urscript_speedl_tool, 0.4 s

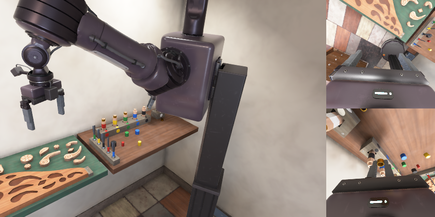R -37 626 1341, -33 94 -8, 25 0 -97, 20. L -349 365 624, 0 100 0, 36 0 93, 110. Base. Camera 765, 4 43 90, 100 -9 0

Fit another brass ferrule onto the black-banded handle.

speedl(in_tool([-0.055, -0.084, 0.009, 0.00, 0.00, 0.00]), a=5) # right
rq_move(233) # right
speedl(in_tool([0.001, 0.001, 0.000, 0.00, 0.00, 0.00]), a=5) # left
rq_move(0) # left
set_base([0.000, 0.000, 0.000])
